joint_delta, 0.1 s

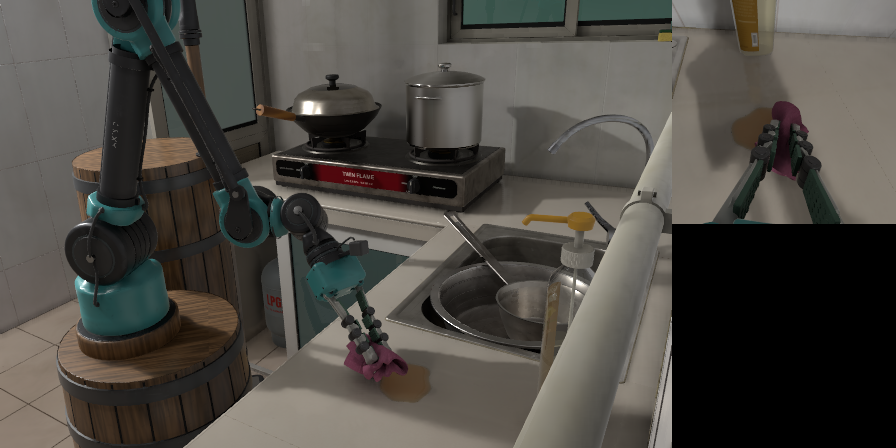R joints -66 17 157 -37 57 -126, 541 387 230, 68 29 -68, 39 -92 0, 15. Camera 1302 183 744, -92 18 -35, 21 98 -5

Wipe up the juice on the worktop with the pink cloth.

R505552531506495489493
